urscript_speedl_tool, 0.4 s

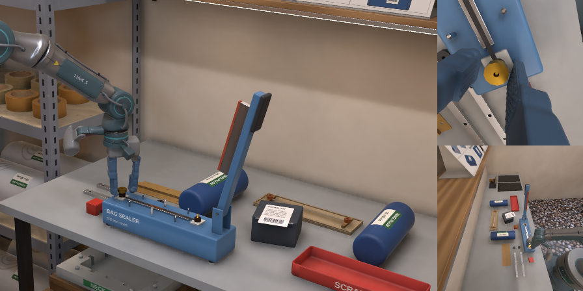R -243 759 1691, 0 100 0, -95 0 -31, 32. Base. Camera 854, 1 34 94, 100 -4 0

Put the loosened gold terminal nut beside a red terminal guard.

speedl(in_tool([-0.027, -0.015, 0.000, 0.00, 0.02, 2.21]), a=5)
rq_move(164)
set_base([0.000, 0.000, 0.000])
